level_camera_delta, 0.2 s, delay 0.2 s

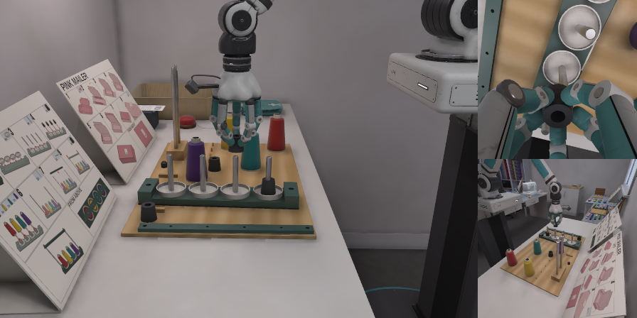R -4 301 948, -1 100 0, 59 0 81, 24, tips 0 -19 146, 19 -6 146, 12 17 147, -12 17 147, -19 -6 147. Base. Camera 471, 0 35 94, 100 -1 0

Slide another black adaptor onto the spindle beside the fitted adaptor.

R500512509500500500485t500511494i486505492m489486491r509487492l517505491 B500500500
